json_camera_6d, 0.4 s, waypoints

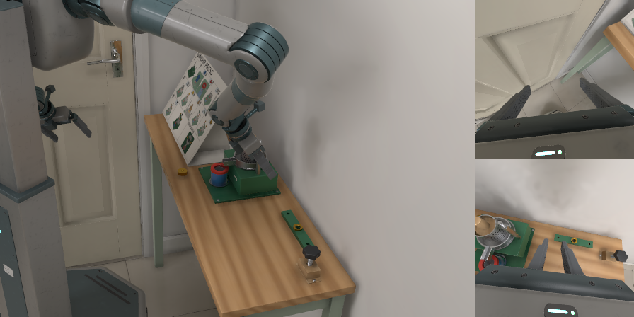R 89 34 1665, 47 63 62, 37 50 -78, 34. L -624 -85 2143, 25 45 86, 97 -12 -22, 128. Base. Camera 1059, 5 -85 -52
{"right": {"position": [0.089, 0.034, 1.665], "rotation": [0.801, -0.598, -0.003, 0.369, 0.499, -0.784], "gripper": 0.034}, "left": {"position": [-0.624, -0.085, 2.143], "rotation": [-0.010, -0.886, 0.463, 0.969, -0.124, -0.216], "gripper": 0.128}, "base": [0.000, 0.000, 0.000]}

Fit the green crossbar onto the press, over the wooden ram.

{"right": {"position": [0.172, 0.167, 1.671], "rotation": [0.817, -0.574, -0.053, 0.309, 0.513, -0.801], "gripper": 0.034}, "left": {"position": [-0.624, -0.085, 2.143], "rotation": [-0.010, -0.886, 0.463, 0.969, -0.124, -0.216], "gripper": 0.128}, "base": [0.000, 0.000, 0.000]}
